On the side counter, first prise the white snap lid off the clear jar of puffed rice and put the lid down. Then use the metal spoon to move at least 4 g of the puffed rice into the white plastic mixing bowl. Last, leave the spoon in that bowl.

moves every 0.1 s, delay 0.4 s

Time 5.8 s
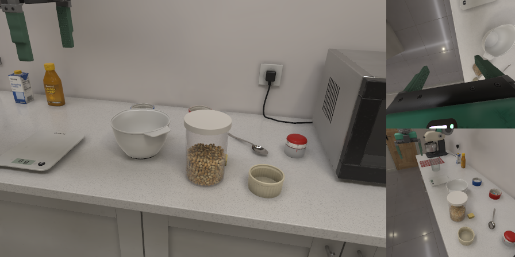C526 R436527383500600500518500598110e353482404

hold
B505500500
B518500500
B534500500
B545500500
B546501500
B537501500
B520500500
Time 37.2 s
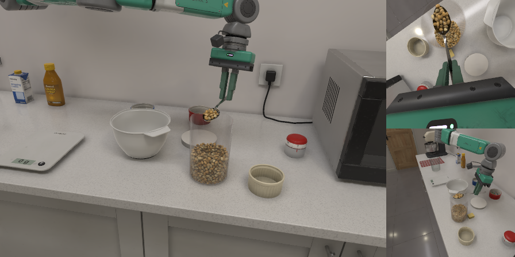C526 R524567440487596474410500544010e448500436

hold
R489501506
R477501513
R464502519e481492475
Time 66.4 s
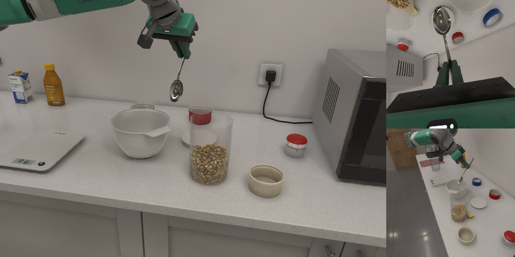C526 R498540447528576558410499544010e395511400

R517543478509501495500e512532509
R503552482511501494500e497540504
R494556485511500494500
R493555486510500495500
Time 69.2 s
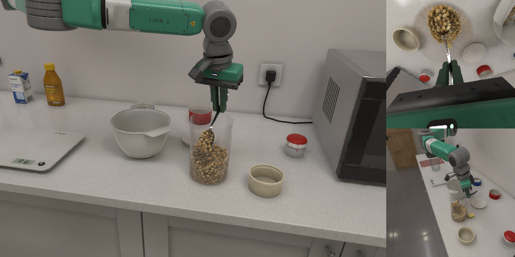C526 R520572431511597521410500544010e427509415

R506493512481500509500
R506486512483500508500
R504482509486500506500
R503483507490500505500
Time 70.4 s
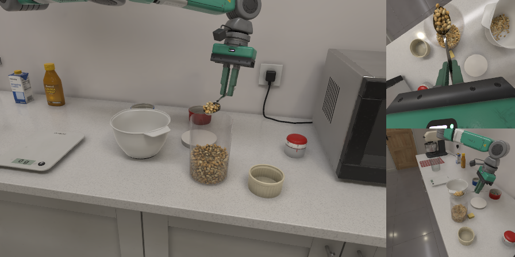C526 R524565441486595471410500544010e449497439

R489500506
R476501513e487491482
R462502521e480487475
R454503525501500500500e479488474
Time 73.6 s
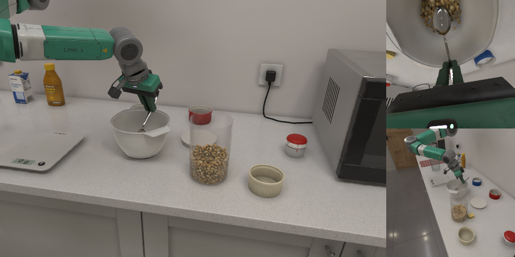C526 R470586460519590539410500544010e381522400

R500508501496500502500e510497501
R500503500e504498500
R500500500500500500500e501499500
hold
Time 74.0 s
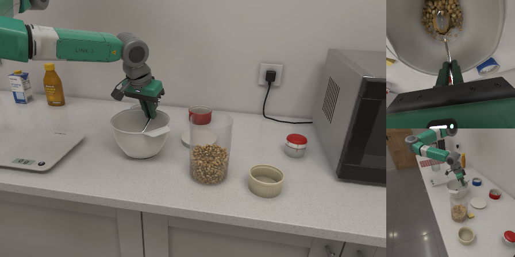C526 R470592460515594530410500544010e387521400

R500500500
hold
hold
hold
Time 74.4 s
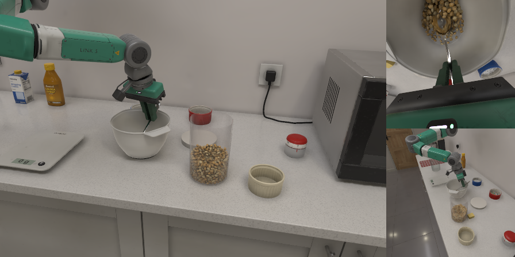C526 R470593460514595528410500544010e389520401

hold
hold
R500500500500500500524
hold
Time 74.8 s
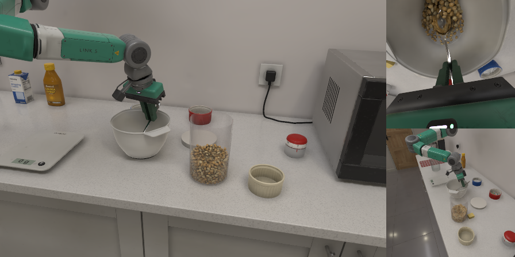C526 R470593460514595528410500544010e389520400

hold
hold
R499495499
R498486497
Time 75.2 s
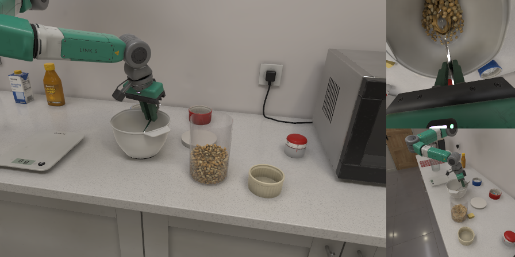C526 R470593460514595528410500544013e389520400

R497474494
R496463491
R495457490e490474496
R495456490
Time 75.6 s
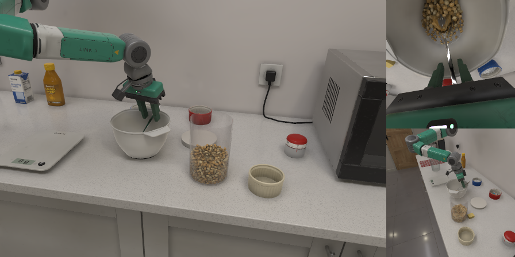C526 R470592460514595528410500544034e389519400

R496462491
R497470493
R498481495
R499491497
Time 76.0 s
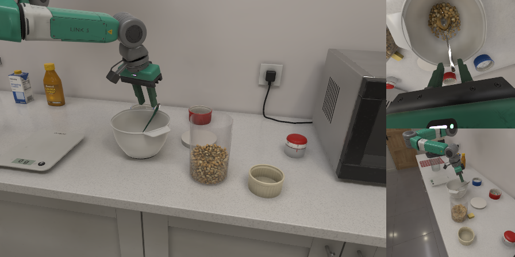C526 R468578457514595527410500544034e385512399

hold
hold
hold
hold
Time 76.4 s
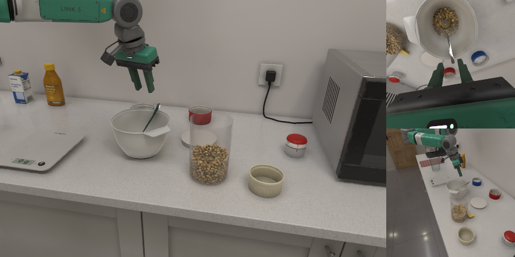C526 R467567454514595528410500544034e382506398

hold
hold
hold
hold
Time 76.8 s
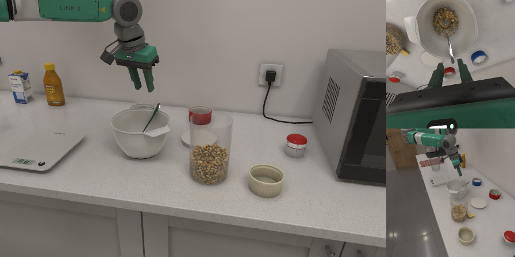C526 R467567454514595528410500544034e382506398

hold
hold
hold
hold
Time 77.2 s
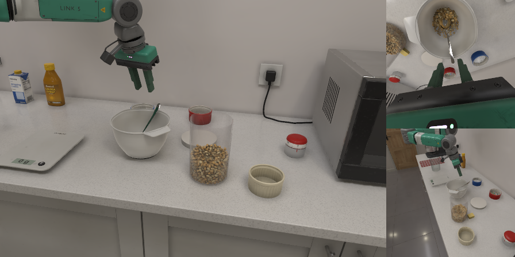C526 R467567454514595528410500544034e382506398

hold
hold
hold
hold
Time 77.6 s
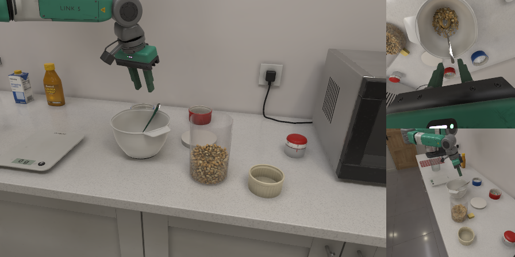C526 R467567454514595528410500544034e382506398

hold
hold
hold
hold
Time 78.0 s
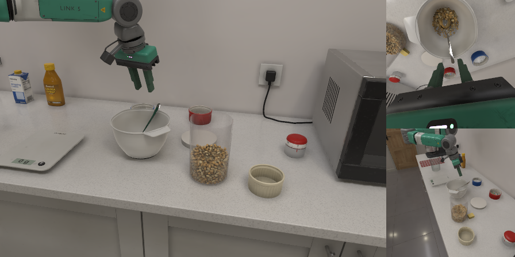C526 R467567454514595528410500544034e382506398

done
